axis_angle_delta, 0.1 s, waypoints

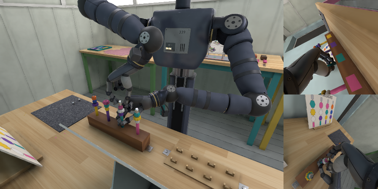R 515 -75 152, 6 4 -100, 24 -97 -2, 21, tips 15 29 124, 24 65 125, 7 65 125, -10 40 66, -21 39 59. L 523 -74 66, 96 -12 -25, 12 99 0, 0, tips 15 -39 123, 24 -54 125, 7 -49 125, -10 -43 56, -22 -42 51. Base. Camera 885 204 407, -79 -41 -46, -45 89 -3

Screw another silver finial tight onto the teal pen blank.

right position: -0.2 -0.2 0.2; rotation: -0.06 -0.04 1.00 48.9; gripper: 2.1; thumb: 0.0 -0.1 0.0; index: 0.0 -0.1 0.0; middle: 0.0 0.0 0.0; ring: 0.0 0.1 -0.1; little: -0.1 0.1 -0.1
left position: -0.8 -0.1 0.0; rotation: 0.71 0.70 0.04 0.5; thumb: 0.4 -3.3 -1.7; index: -0.6 2.5 -1.4; middle: -0.2 1.2 -0.7; ring: 0.0 0.0 0.0; little: 0.1 0.1 0.1
base: 0.0 0.0 0.0
